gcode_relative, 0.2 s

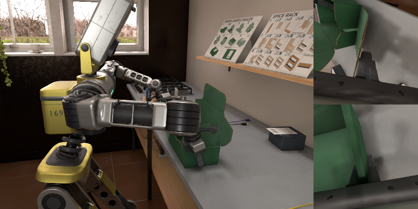R 457 -49 23, 30 13 -94, 18 -98 -7, 9. L 392 285 98, 39 -62 -68, -14 69 -71, 0. Base. Camera 221 -887 511, 7 96 -28, 100 -7 1

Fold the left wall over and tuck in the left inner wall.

T1 G91 G1 X-0.5 Y1.3 Z-0.6 A-2.4 B-0.7 C-0.2 S6.8
T2 G91 G1 X5.1 Y-27.6 Z17.7 A0.6 B0.0 C-0.5 S15.0
